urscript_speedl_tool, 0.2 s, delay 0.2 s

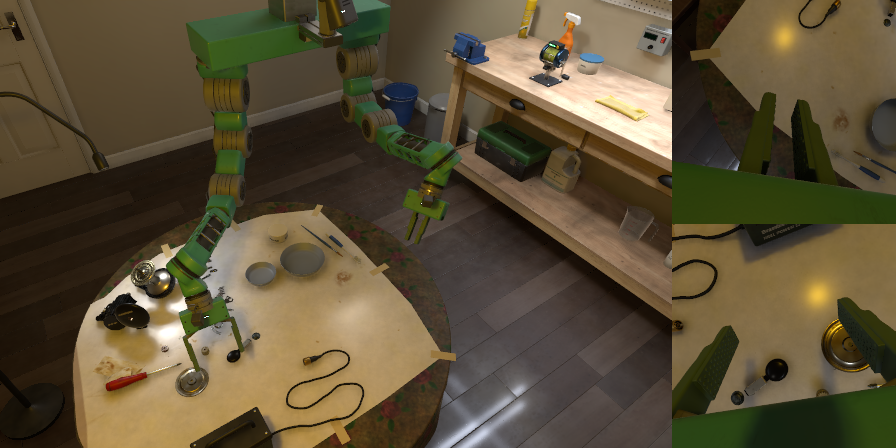R -292 1022 640, 29 80 -53, -88 1 -48, 104. L 212 880 907, -33 80 -50, -84 0 54, 18. Base. Camera 1133, 0 67 75, 100 0 0

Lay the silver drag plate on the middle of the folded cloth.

speedl(in_tool([-0.114, 0.154, 0.072, -0.07, -0.01, 0.09]), a=5) # right
rq_move(0) # right
speedl(in_tool([0.000, 0.000, 0.000, 0.00, 0.00, 0.00]), a=5) # left
rq_move(212) # left
set_base([0.000, 0.000, 0.00])
